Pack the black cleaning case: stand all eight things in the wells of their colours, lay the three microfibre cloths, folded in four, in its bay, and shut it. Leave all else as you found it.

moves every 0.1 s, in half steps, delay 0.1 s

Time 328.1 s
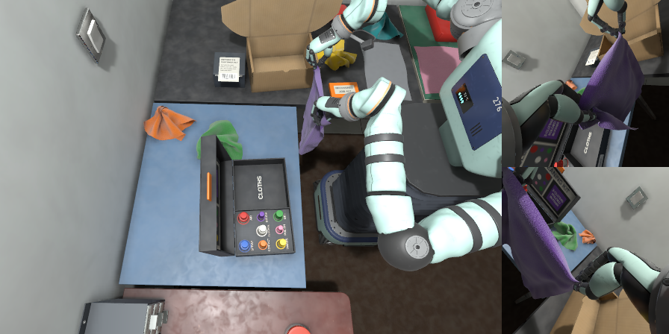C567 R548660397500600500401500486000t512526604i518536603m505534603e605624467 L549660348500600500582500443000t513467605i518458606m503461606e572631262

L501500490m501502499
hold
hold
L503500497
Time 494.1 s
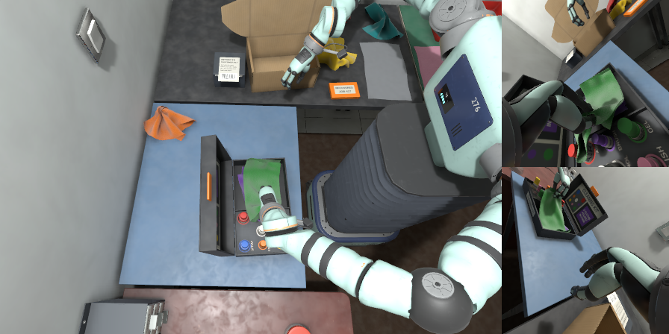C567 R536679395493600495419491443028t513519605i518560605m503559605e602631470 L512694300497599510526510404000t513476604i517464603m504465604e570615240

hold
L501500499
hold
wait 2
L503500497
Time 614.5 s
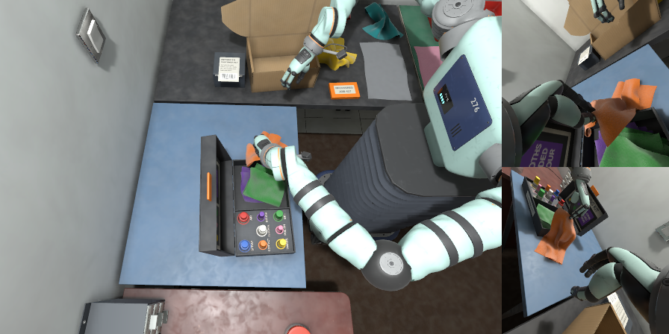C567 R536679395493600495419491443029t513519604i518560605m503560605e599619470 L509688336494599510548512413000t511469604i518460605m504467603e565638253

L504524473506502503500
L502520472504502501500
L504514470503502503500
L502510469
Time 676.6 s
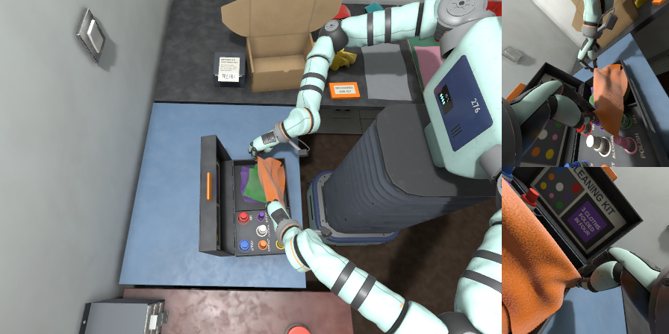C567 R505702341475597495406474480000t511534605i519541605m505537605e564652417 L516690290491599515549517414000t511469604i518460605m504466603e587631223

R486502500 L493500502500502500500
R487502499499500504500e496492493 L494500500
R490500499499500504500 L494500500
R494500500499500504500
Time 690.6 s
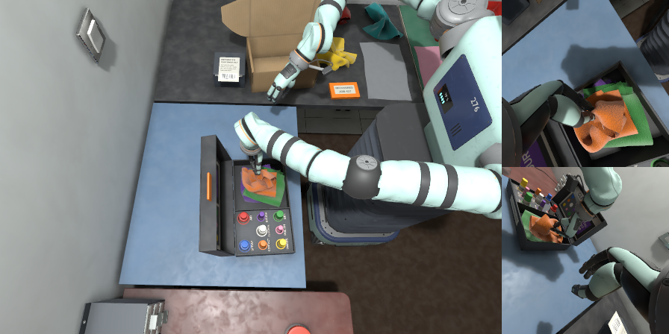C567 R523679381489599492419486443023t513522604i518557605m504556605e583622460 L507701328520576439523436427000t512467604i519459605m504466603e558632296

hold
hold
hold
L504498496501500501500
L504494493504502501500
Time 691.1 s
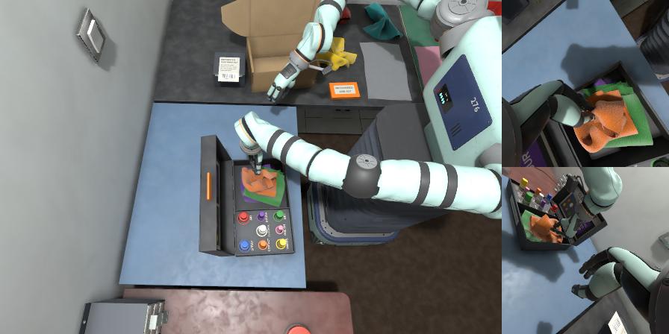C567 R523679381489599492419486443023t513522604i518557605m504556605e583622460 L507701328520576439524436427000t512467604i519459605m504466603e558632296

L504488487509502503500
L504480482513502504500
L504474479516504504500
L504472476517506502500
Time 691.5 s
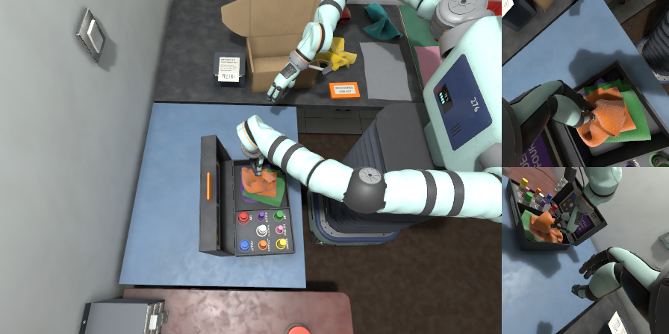C567 R523679381489599492419486443023t513522604i518557605m504556605e583622460 L507698325517581444524442422000t512467604i519459605m504466603e557628287

L505470474517506502500
L505470474517506505500e503476442
Re496494496 L504470476518506504500
L504470473518508501500
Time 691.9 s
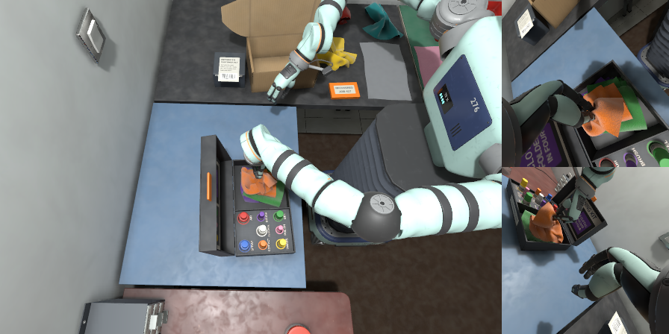C567 R523679381489599492419486443023t513522604i518557605m504556605e583622460 L507691320511588455522453414000t512467604i519459605m504466603e557623273

L504472470518510501500
L504472470517512502500
L504470470518514504500
L504472470520514502500
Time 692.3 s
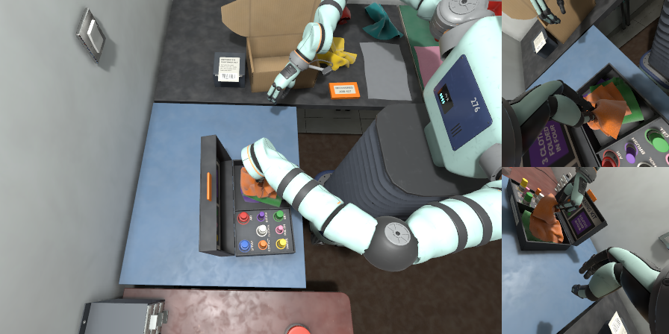C567 R523679381489599492419486443023t513522604i518557605m504556605e583621460 L508685315506593465516465408000t512467604i519459605m504466603e559621261

L504474470520514500500
L505476472518516498500
L504478473517520500500
L504480473517522500500
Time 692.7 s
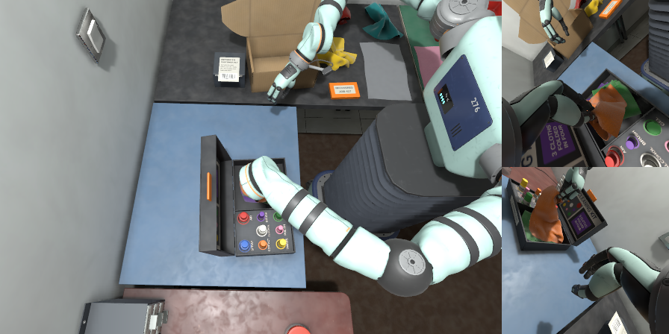C567 R523679381489599492419486443023t513522604i518557605m504556605e583621460 L508678309501598481503481402000t512466604i519459605m504466603e563622252

L505484474518524498500
L507488476518526498500
L505490477516524498500
L504492482511520497500
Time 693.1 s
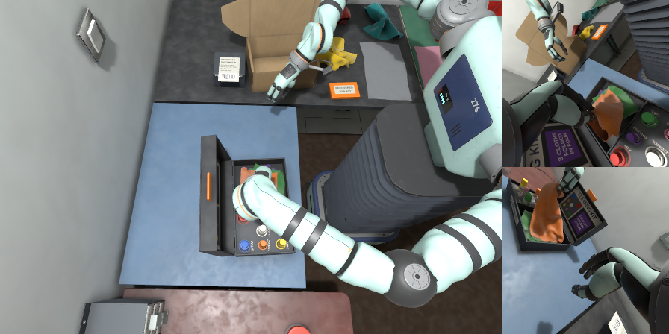C567 R523679381489599492419486443023t513522604i518557605m504556605e583621460 L508675304499600494484494401000t512466604i519459605m504466603e565625248

L503494489507514498500
L504498493506508500500
L506500497503504500500
hold
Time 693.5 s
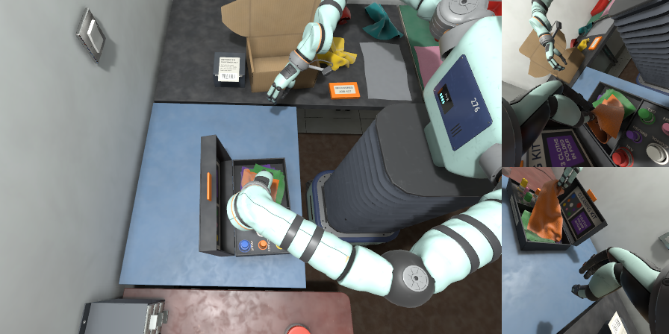C567 R523679381489599492419486443023t513522604i518557605m504556605e583621460 L509673301500600500475500403000t512466604i519459605m504466603e565626248

hold
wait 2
R504502501497502500500t500494500i500506500m500506500 L501496501500498500500
R507502501493504502500m500507500 L502492504500494500500
R509502503489510503500 L503484508500488500500
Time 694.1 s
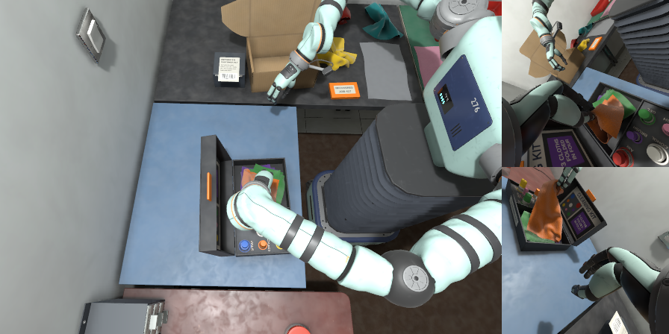C567 R523679381489599491418485444027t513520604i518559605m504559605e583621460 L509673302500600500476500403000t512466604i519459605m504466603e565626248

R511504505486514503500 L504476510500482500500
R514504508482518505500 L503468511500476500500
R516504510478520506500 L502462516500472500500
R514504508478520506500 L503462517500472500500
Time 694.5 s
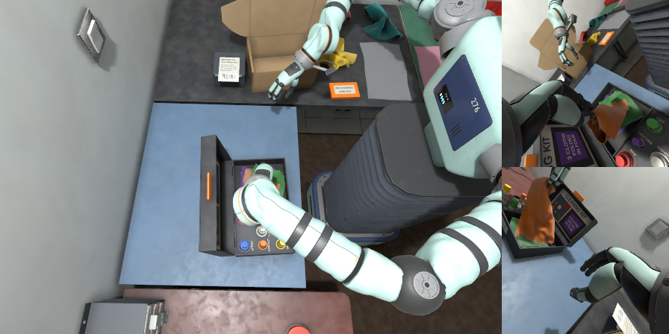C567 R525679382484597480413477457035t513516604i518563605m504563605e588625463 L509667304500600500491500400000t512466604i519459605m504466603e566623245

R514506508478522506500 L503462520500472500500
R516506507478522506500 L502464521500470500500
R517506508478520506500 L502466524501470501500
R517506508478520506500 L501468528501470501500
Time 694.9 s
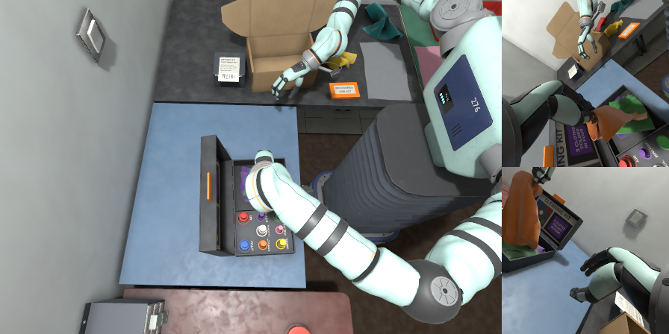C567 R528680383476591467409467476035t513516604i518563605m504563605e595633467 L509658309500600499514499401000t512466604i519459605m504466603e568617243

R516506507478522506500 L499472533500472500500
R516508507478522506500 L499476535500472500500
R516506507476522508500e531540502 L498476537503470500500
R516506507476522508500 L499478538501470501500
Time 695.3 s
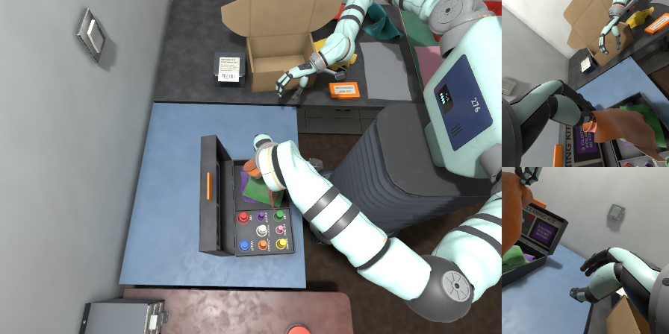C567 R531680385467584457408462495035t513516604i518563605m504563605e603642469 L508652315500600499533499406000t512466604i519459605m504466603e568611244

R516506507478522506500 L499478538500472500500
R517506505478520506500 L499478538500472500500
R516506507478520506500 L499478538501470501500
R516506507478522506500 L499480538501470501500
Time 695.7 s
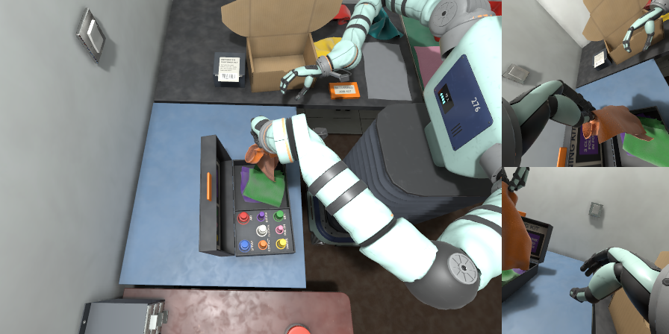C567 R534681386455573448411459520035t513516604i518563605m504563605e611652468 L507647325500600500556500417000t512466604i519459605m504466603e566604249

R516506504478522506500 L498482537500470500500e497460535
R514506503478522506500 L499486535499470501500
R514508503478522506500e532550478 L499488535499470501500
R513510501478522506500 L501492534500472500500
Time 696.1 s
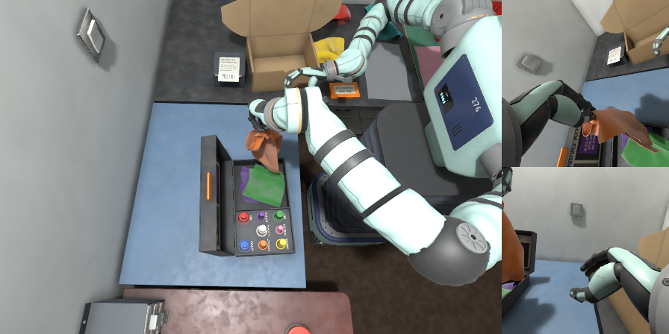C567 R536681388443561445418461542035t513516604i518563605m504563605e620663465 L506643334500600500574500432000t512466604i519459605m504466603e565596256

R513508498478522506500 L499494533500472500500
R511508497478522506500 L498496531501470501500
R511510494478520506500 L501498531500470503500
R511510491478520506500 L501498531499470501500
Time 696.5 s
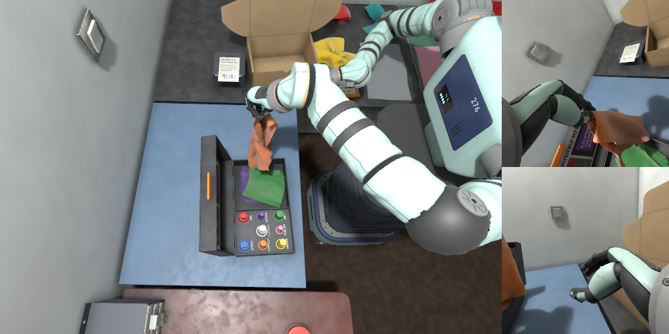C567 R538683388431549446428467561035t513516604i518563605m504563605e628675458 L505641342500600500587500451000t512466604i519459605m504466603e564591265

R511510491478522506500e544558434 L499498533500470500500
R510510493478522506500e553558421 L499498533501470501500
R510510493478520506500e550552418 L501498531501472501500
R511510491478520506500e546544417 L501498531500472500500
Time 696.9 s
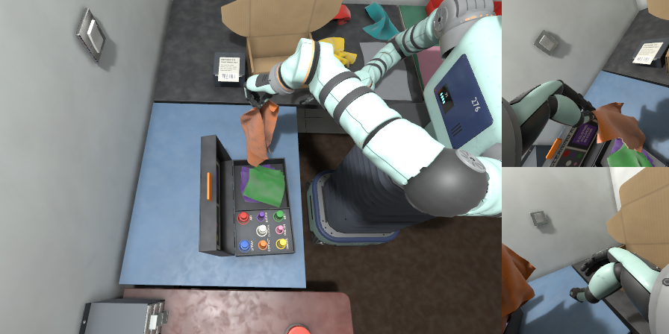C567 R540684386421536450441477577035t513516604i518563605m504563605e638687444 L505641349500600500596500472000t512466604i519459605m504466603e563586276

R511510491476522505500e545536413 L501498531499470501500
R508510491478522506500e540526409 L499496533499470501500
R508510491478522506500e538520411 L501498531500472500500
R510510493480518506500e527514429 L502498527501476501500
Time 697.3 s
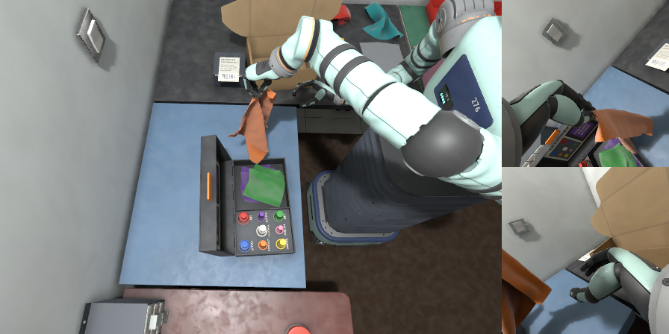C567 R541686385412525459455490589035t513516604i518563605m504563605e649695425 L504640357501600500600499494000t512466604i519459605m504466603e564584290

R508508494485516505500e516508449 L501500523500480503500
R506506494489512503500 L500500514499486501500
R503504494493506502500 L502500507500492500500
hold
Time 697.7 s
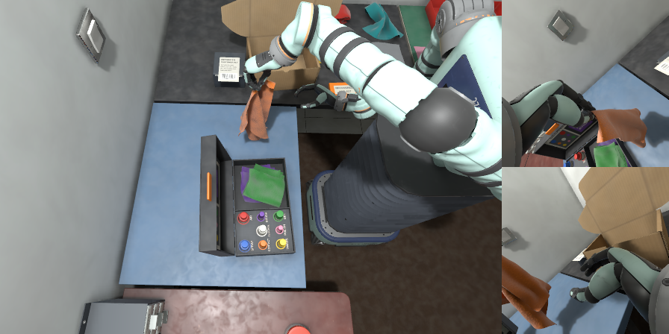C567 R542687385408518466465499594035t513516604i518563605m504563605e653697412 L504640361500600500600500508000t512466604i519459605m504466603e565584299

hold
hold
R503500500499500501500
L503500500
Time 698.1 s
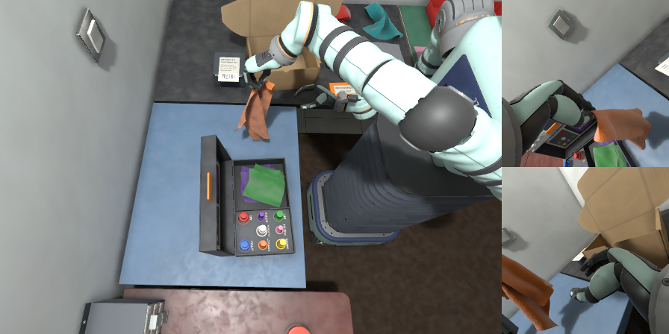C567 R542687384408518466465500594035t513516604i518563605m504563605e653697412 L504640361500600500600500509000t512466604i519459605m504466603e566584300

hold
hold
hold
hold
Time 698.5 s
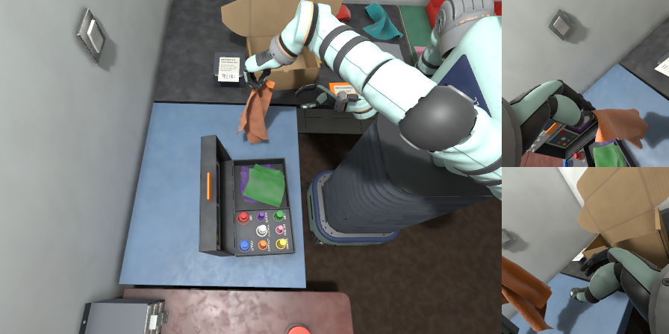C567 R542687385408517466466500594035t513516604i518563605m504563605e654697412 L504640362500600500600500508000t512466604i519459605m504466603e566584300

hold
hold
hold
hold
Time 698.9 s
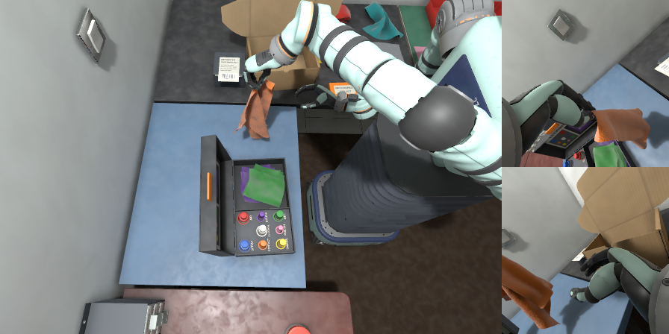C567 R542687385408517466466500594035t513516604i518563605m504563605e654697412 L504640362500600500600500508000t512466604i519459605m504466603e566584300

hold
hold
hold
hold
